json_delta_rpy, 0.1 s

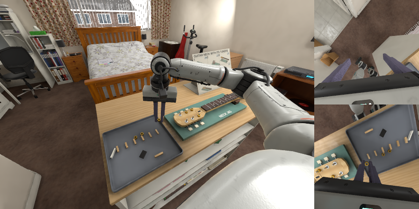R 445 -251 93, 1 1 -100, 60 80 1, 15. L 439 322 202, -1 0 -100, 74 -68 0, 128. Base. Camera 142 -47 469, 66 -42 -62, -54 -84 0

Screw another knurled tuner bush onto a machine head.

{"right": {"position": {"x": -7.7, "y": -23.4, "z": 0.2}, "rotation": {"roll": 0.0, "pitch": 0.0, "yaw": 6.5}, "grip": 0.00}}
